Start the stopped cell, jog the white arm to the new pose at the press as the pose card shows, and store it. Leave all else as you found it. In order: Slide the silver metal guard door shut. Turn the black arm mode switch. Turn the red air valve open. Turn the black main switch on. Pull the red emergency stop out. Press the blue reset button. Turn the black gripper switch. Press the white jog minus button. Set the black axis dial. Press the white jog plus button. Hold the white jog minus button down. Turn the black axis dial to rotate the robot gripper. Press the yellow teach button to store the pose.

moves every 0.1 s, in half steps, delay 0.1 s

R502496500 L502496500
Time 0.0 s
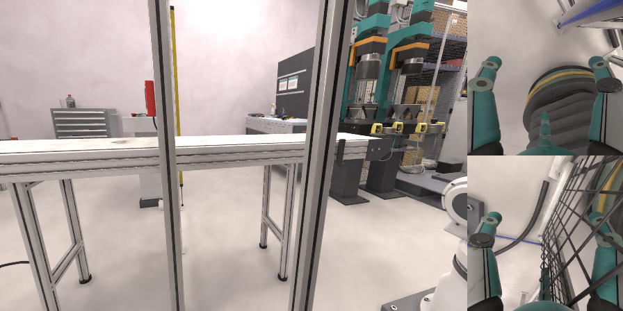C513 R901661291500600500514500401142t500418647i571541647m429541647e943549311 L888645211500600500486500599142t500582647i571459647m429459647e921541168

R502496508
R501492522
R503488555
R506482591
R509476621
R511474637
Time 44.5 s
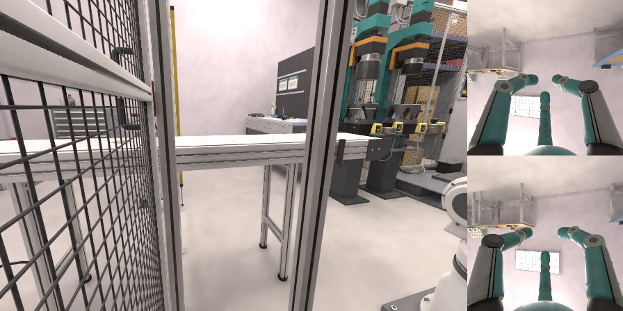C513 R335467075415553499474458413048t500468646i528516647m473516646e418497078 L335467000415553499527542414027t500522647i519489647m481489647e420497000

B534492487
B536492486
B538491485
B539491485
B542490484
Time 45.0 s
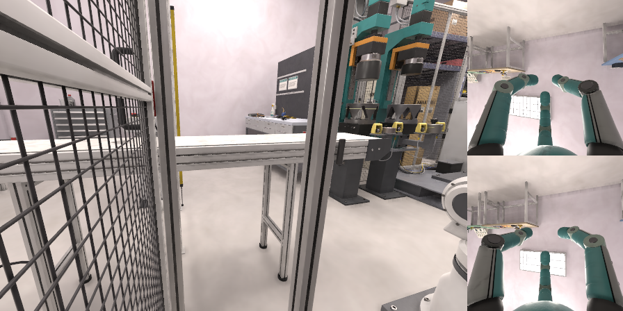C513 R319467085415553503470458414048t500468646i528516647m473516646e403497084 L316467000415553503523542412027t500522647i519489647m481489647e401497000

B544489483
B546489482
B547489482
B550488481
B552487480
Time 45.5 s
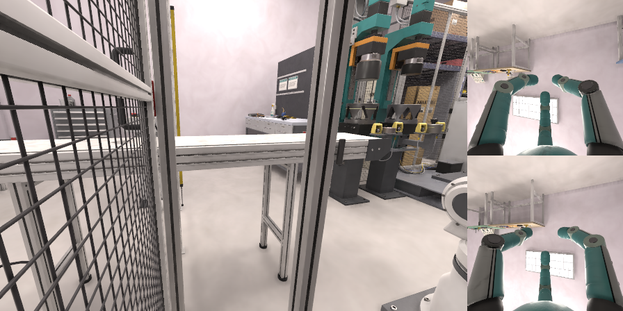C513 R298467101416553509464458417048t500468646i528516647m473516646e380497095 L289467012416553509517542411027t500522647i519489647m481489647e371497004

B553487480
B554487479
B556487478
B558486478
B559486478
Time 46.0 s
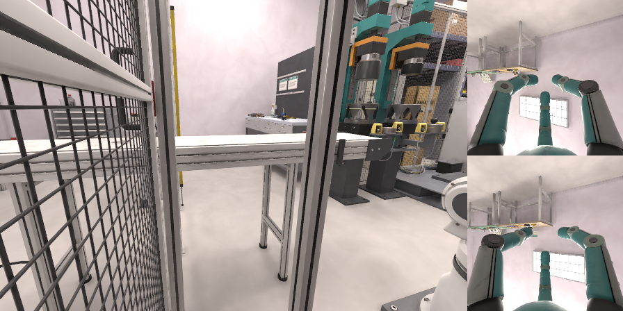C513 R276467120417553515458458419048t500468646i528516647m473516646e358497108 L260467032417553515511542410027t500522647i519489647m481489647e342497018

B560485477
B561485476
B562484476
B563485476
B564484475
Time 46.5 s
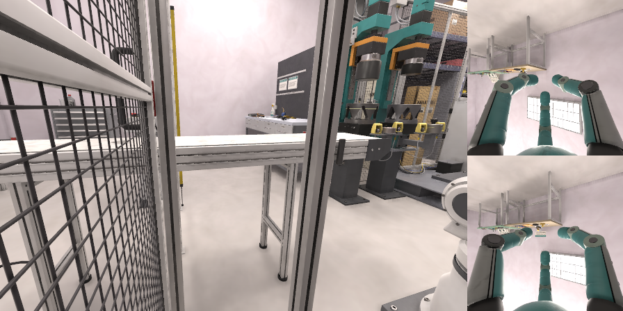C513 R254467143418553522452458423048t500468646i528516647m473516646e334497125 L230467056418553522503542409027t500522647i519489647m481489647e311497036

B565484475
B566484475
B567484475
B567484474
B567483474
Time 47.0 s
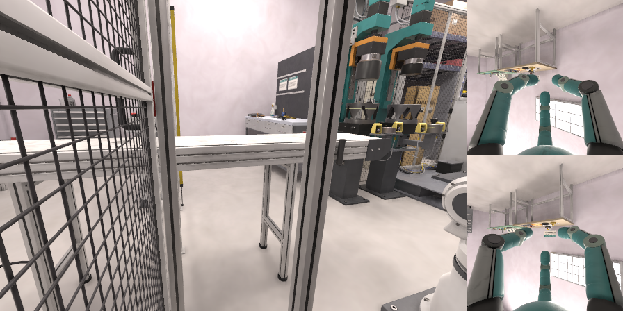C513 R231467170421553529445458428048t500468646i528516647m473516646e310497144 L200467085420553529495542409027t500522647i519489647m481489647e279497058

B567483474
B568483474
B568484474
B568484474
B567483474
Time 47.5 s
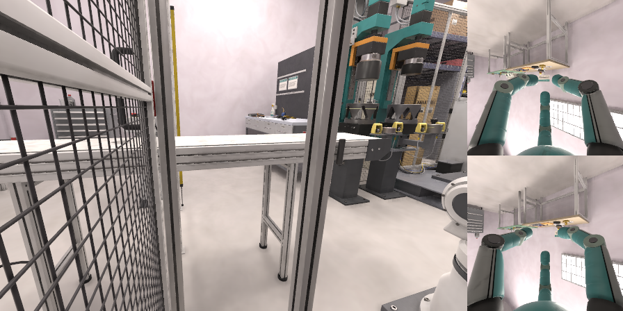C513 R211467200423553536439458433048t500468646i528516647m473516646e287497167 L173467118423553536487542410027t500522647i519489647m481489647e248497084

B567483474
B567483474
B567484474
B566484474
B566484475
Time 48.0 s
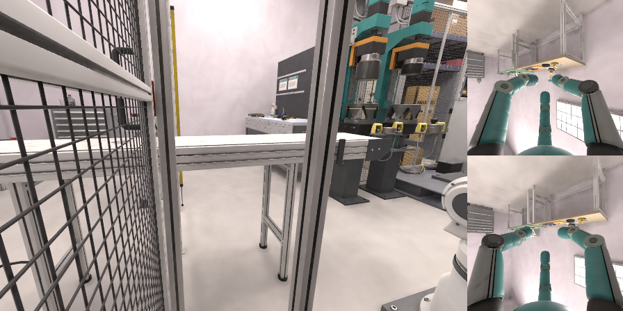C513 R196467227427553542434458438048t500468646i528516647m473516646e270497186 L151467149426553542480542412027t500522647i519489647m481489647e226497106

B565484475
B564484475
B563484475
B563485476
B562485477
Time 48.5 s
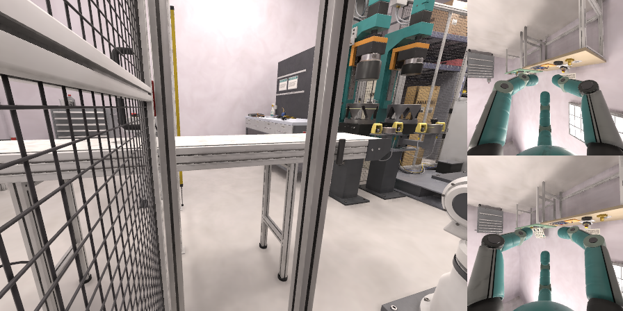C513 R180467261431553549428458445048t500468646i528516647m473516646e249497216 L128467188431553549471542414027t500522647i519489647m481489647e196497141

B560486477
B559486477
B557486478
B556486479
B554487479
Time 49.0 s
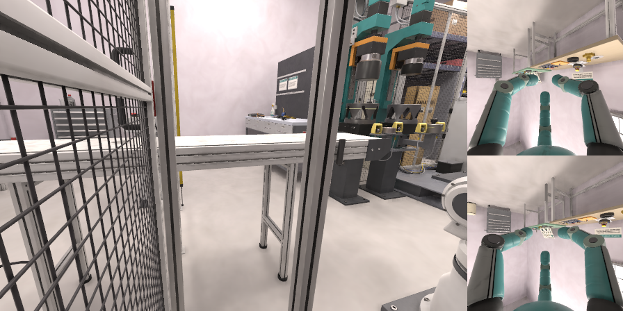C513 R170467290435553554424458450048t500468646i528516647m473516646e235497239 L112467221435553554465542416027t500522647i519489647m481489647e177497169

L504496499 B553487479
B551487480
B550488481
B548489482
B546489483
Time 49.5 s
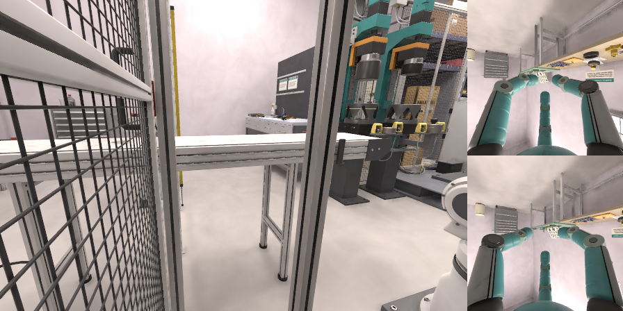C513 R163467314439553558421458455048t500468646i528516647m473516646e226497257 L102467249438553558460542419027t500522647i519489647m481489647e164497190

B544489483
B542490484
B540491484
B538491486
B536492486
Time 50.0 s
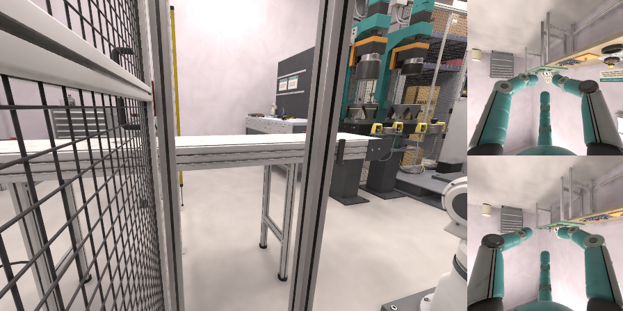C513 R158467338442553562418458460048t500468646i528516647m473516646e217497279 L093467277442553562455542421027t500522647i519489647m481489647e150497217

B533492487
B531493488
B529493489
B526494490
B523495491
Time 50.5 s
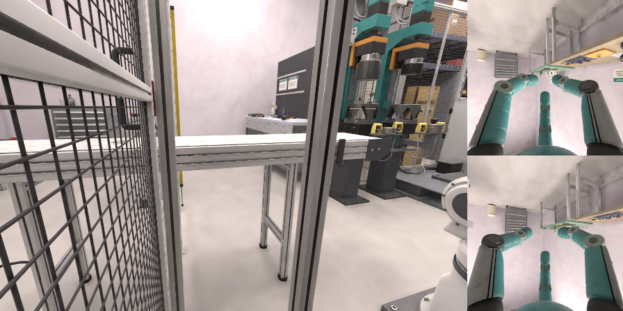C513 R156467354445553564417458464048t500468646i528516647m473516646e212497293 L088467295445553564451542423027t500522647i519489647m481489647e143497233

B521495492
B519496493
B517496494
B514497495
B511497495
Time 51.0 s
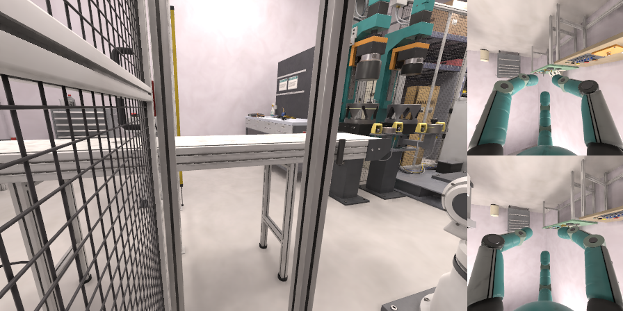C513 R155467363446553565416458466048t500468646i528516647m473516646e209497301 L085467306446553565450542424027t500522647i519489647m481489647e138497243

B508498496
B506499498
B504500499
hold
B502500499
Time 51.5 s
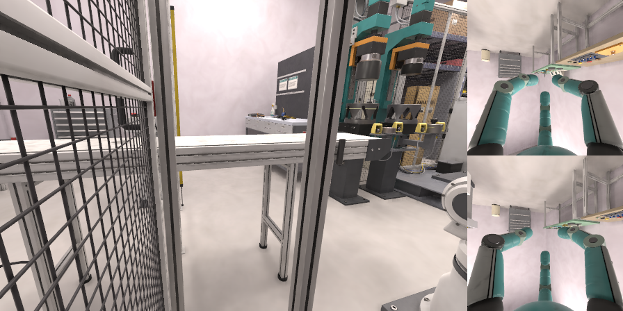C513 R154467366447553566416458466048t500468646i528516647m473516646e208497303 L084467310447553566449542425027t500522647i519489647m481489647e137497246

B504501498
B507503496
B510504495
B513505494
B516506493
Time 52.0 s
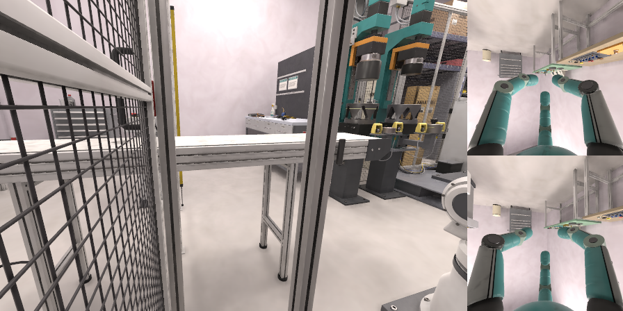C513 R153467369448553567415458467048t500468646i528516647m473516646e206497306 L082467313448553567448542426027t500522647i519489647m481489647e134497249

B518507491
B521507489
B523508488
B526509487
B528511486
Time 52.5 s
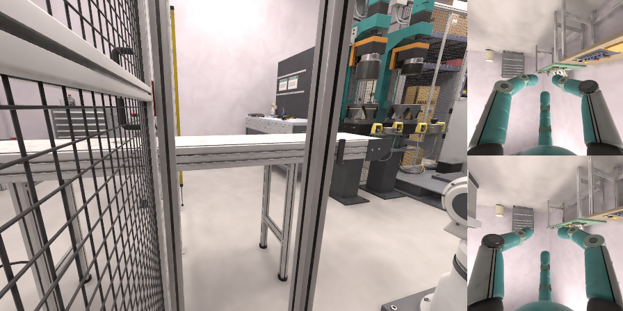C513 R148467377450553569414458471048t500468646i528516647m473516646e199497311 L075467324450553568445542428027t500522647i519489647m481489647e124497257

B531511485
B533512484
B536513482
B538514481
B540514480
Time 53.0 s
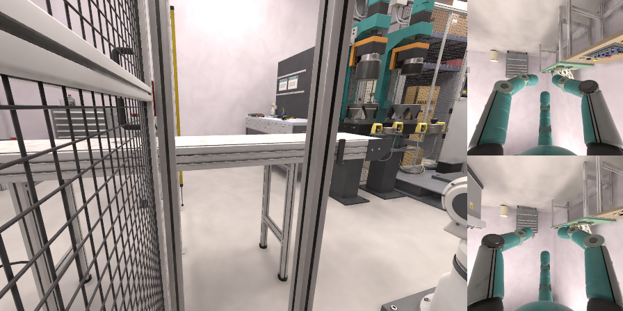C513 R141467389454553571413458476048t500468646i528516647m473516646e188497321 L065467340454553571441542431027t500522647i519489647m481489647e110497271

B542515479
B545516478
B547517477
B549517476
B551518475
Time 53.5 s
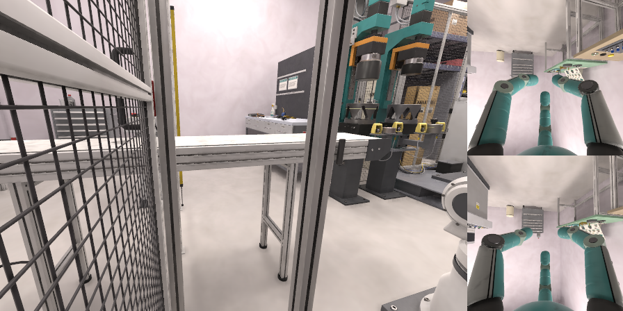C513 R133467406460553575411458483048t500468646i528516647m473516646e174497335 L053467364460553575436542436027t500522647i519489647m481489647e093497291

B552518474
B554519473
B556519472
B558520472
B558520471
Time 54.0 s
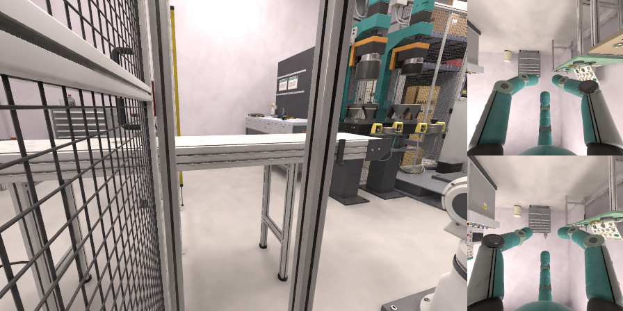C513 R126467425467553578410458490048t500468646i528516647m473516646e162497349 L043467390466553578431542441027t500522647i519489647m481489647e079497311

B560521470
B561522469
B563522469
B564522469
B565522469
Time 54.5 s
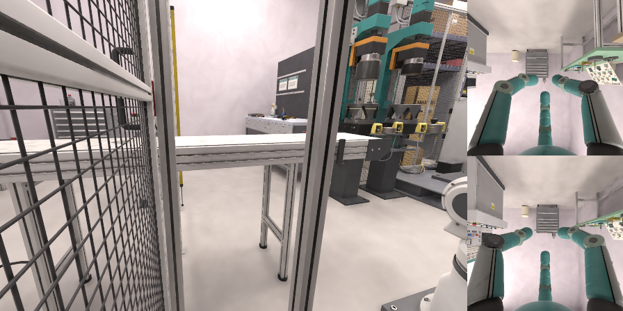C513 R118467453476553581409458501048t500468646i528516647m473516646e145497374 L032467427476553581425542450027t500522647i519489647m481489647e057497348

B565523468
B566523467
B567523467
B567523467
B568523466
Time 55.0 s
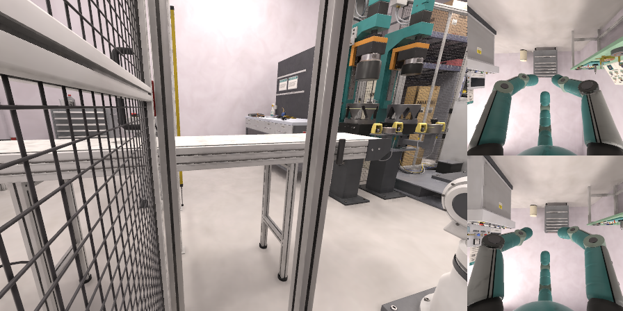C513 R114467480485553583410458511048t500468646i528516647m473516646e131497399 L026467464485553583419542459027t500522647i519489647m481489647e041497383

B568523466
B569523466
B568523467
B569524466
B568524466
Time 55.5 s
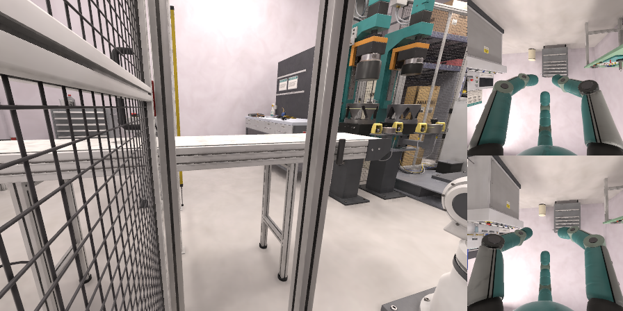C513 R114467509495553584412458521048t500468646i528516647m473516646e121497427 L024467504495553585415542468027t500522647i519489647m481489647e030497421

B568524466
B567523467
B567523467
B567522467
B566522467
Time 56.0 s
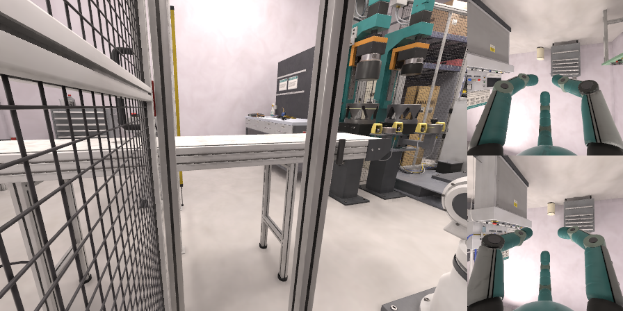C513 R116467537505553584415458532048t500468646i528516647m473516646e114497455 L026467542505553585412542479027t500522647i519489647m481489647e023497460

B565522468
B564523468
B564522469
B562522469
B561521470
